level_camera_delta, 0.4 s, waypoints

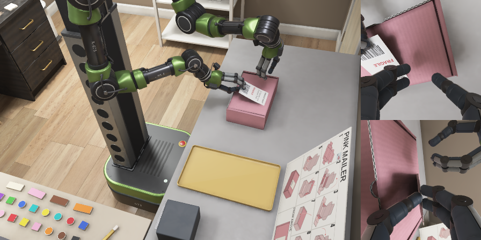R 163 979 1030, 95 29 -13, 27 -96 -12, 0, tips 0 -6 145, 12 7 146, -12 6 146. L 269 958 1078, -11 99 -9, 72 14 68, 32, tips 0 25 145, 12 -24 146, -12 -24 146. Base. Camera 1096, -7 75 66, 100 9 0

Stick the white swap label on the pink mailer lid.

R496512501505500513500t500509496i500491496m500491496 L484536444513495485499t500501500i500500500m500499500 B500500500
